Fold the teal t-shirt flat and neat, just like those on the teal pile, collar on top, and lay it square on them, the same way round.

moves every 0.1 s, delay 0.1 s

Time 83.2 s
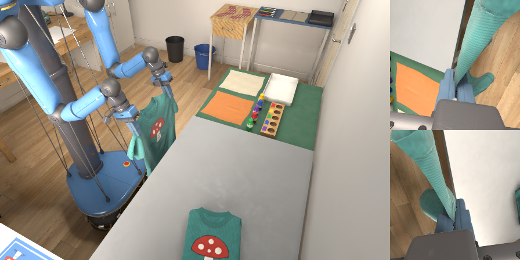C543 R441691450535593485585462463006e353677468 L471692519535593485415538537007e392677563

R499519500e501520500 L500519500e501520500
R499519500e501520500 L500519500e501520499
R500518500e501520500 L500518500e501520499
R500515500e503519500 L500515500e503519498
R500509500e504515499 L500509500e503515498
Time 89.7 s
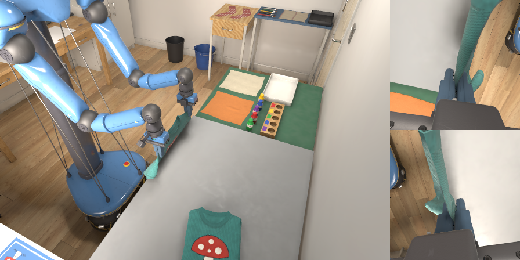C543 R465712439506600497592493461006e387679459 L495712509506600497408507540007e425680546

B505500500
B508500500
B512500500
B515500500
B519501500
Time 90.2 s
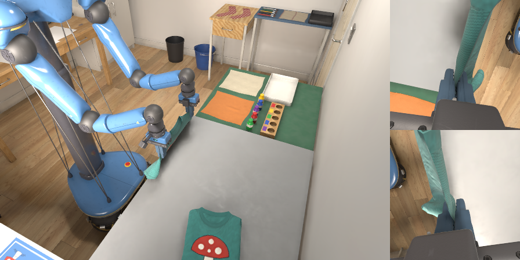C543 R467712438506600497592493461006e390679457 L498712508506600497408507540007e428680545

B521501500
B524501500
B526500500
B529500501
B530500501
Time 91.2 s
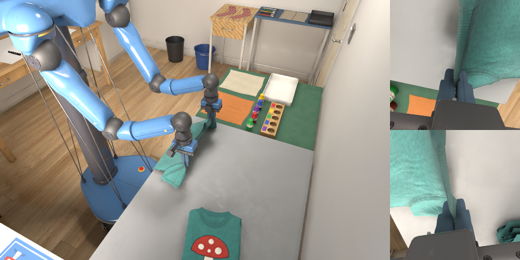C543 R496712427506600497592493461006e419679446 L526712496506600497408507539007e456680534

B533500500
B533500500
B532501501
B531501501
B529501500
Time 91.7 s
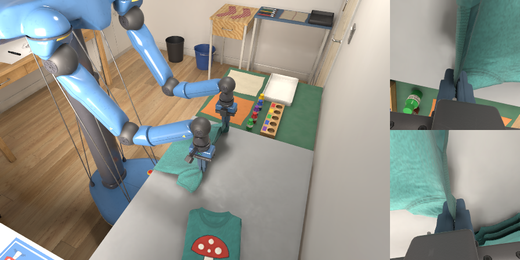C543 R513712420506600497592493461006e436679439 L543712489506600497408507539007e473680527

B527501500
B524500500
B522500500
B519500500
B516501500
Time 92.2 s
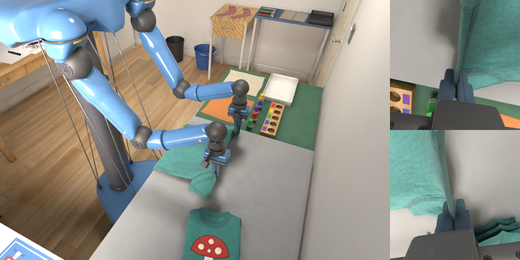C543 R527712414506600497592493461006e450679434 L557712484506600497408507539007e487680521

B512500500
B509500500
B505500500
hold
hold
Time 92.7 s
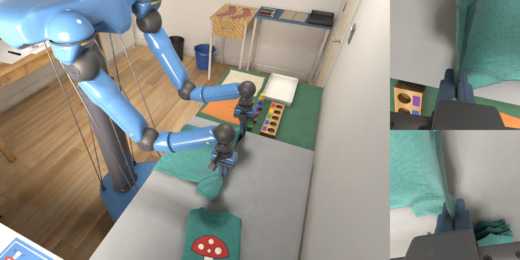C543 R533712412506600497592493461006e456679431 L563712482506600497408507539007e493680519

hold
hold
hold
hold
hold
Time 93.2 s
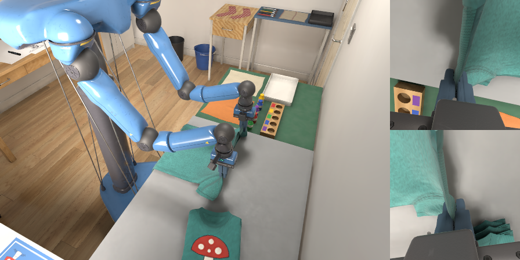C543 R533712412506600497592493461006e455679431 L563712482506600497408507539007e492680519

hold
hold
hold
hold
hold
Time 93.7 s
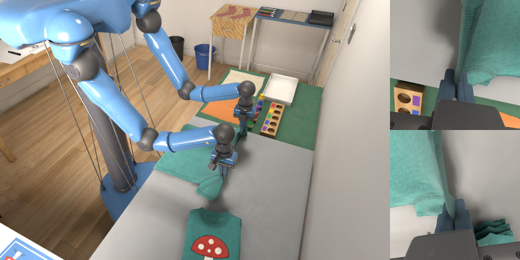C543 R533712412506600497592493461006e456679431 L563712482506600497408507539007e493680519

hold
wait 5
R502502499 L502503499
R505506497501500501500 L505506498501500501500
R508510496501500502500 L509510497501500502500
R510513495501500502500 L511512496501500502500
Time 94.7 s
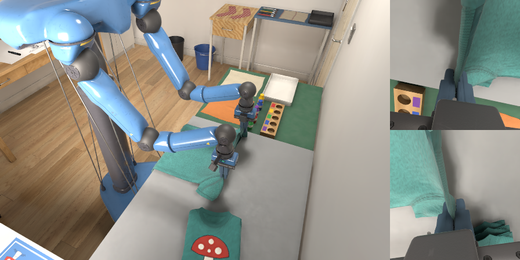C543 R534713411506600498592494461006e457679431 L564714481505600498408506539007e493679519

R511514495501500502500 L511514495501500502500
R510514495501501502500 L511514495501500502500
R510513495501501502500 L511514496501500502500
R510514495501500502500 L510514496501500502500
R510515496501500502500 L510515496501500502500
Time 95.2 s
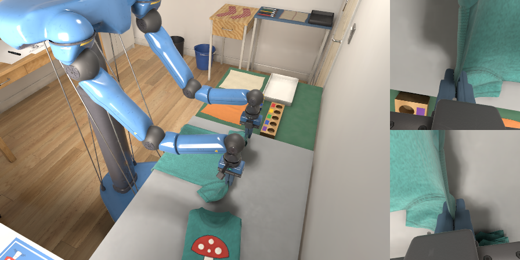C543 R540721409501600500592499460006e462674429 L570721479501600500408501539007e499675516

R509515496501500502500 L510515496501500502500
R509515496501500502500 L509515496501500502500
R509515496501500502500 L508515497501500502500
R507512497 L507512498501500502500
R505508498500500501500 L505508498
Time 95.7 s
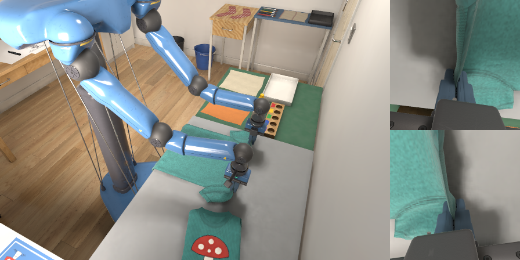C543 R545730406496600502592504460006e470667426 L575730477496600502408496539007e506668512

R502504499
L500500500
hold
hold
L500500500
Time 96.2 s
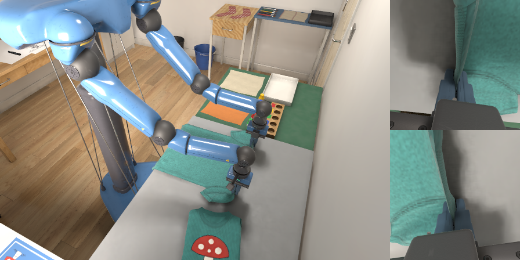C543 R546733406495600502592505460006e472665425 L577733476496600502408495539007e509666511

hold
hold
hold
hold
hold
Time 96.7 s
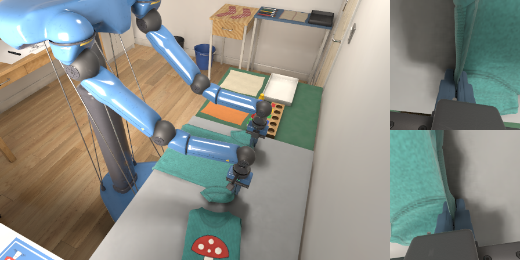C543 R546733406495600502592505460006e472665425 L577733476496600502408495539007e509666511

hold
hold
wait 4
R502500499 L502500499
R504500498 L504500498
R505500498500500499500 L505500498
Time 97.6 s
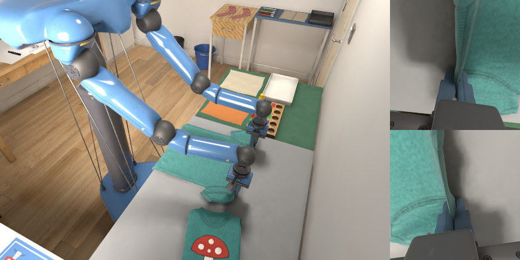C543 R547733406495600502592505460006e473664425 L577733476496600502408495539007e509665511

R505500498 L504501498499500499500
R504500498 L504500498
R504500498499500499500 L504500499
hold
hold
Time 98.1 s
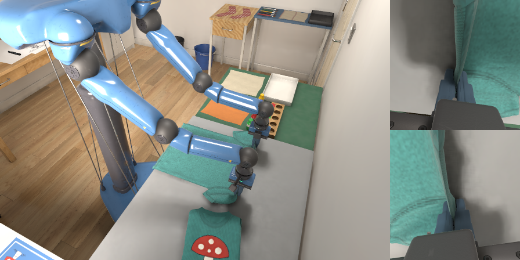C543 R549733405496600501592504460006e475661424 L580733475496600501408496539007e511662510

L500500500
hold
hold
hold
R503499498499500498513 L503499498499500497512
R507499497498500496529 L506498497498500495529
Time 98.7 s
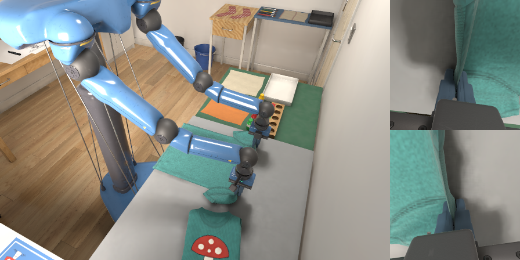C543 R550733404497600501592503460006e475662424 L580733475497600501408497539007e512662510

R508498496498500495500 L507498497498500495500
R507498497498500494531 L508498497498500495534
R507498497498500494500 L508498497498500495500
R507498497498500495515 L507498497498500495518
R508497496497500495500 L507498496497500495500
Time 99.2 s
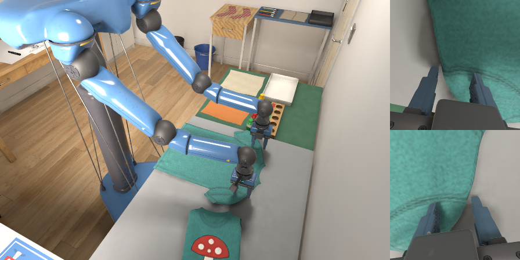C543 R554732403507600497592492460054e473664425 L584732473507600497408507539054e510664511

R507498497498500495500 L507498497498500495500
R504499498499500497500 L505498499499500496500
L501499499
hold
hold
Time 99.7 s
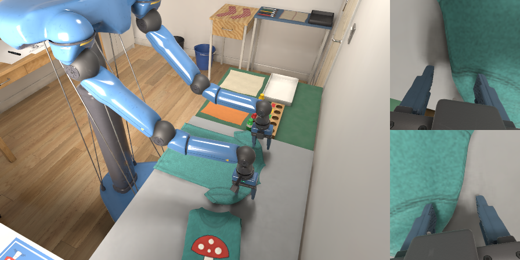C543 R556732401513599495591486461060e472665425 L587732472513599495409514539060e508666512

R502493500 L502493499
R504486499499500499500 L504486498499500499500
R505479498499500498500 L505479498499500498500
R504475498499500498500 L504474499499500498500
R502472498 L502472500
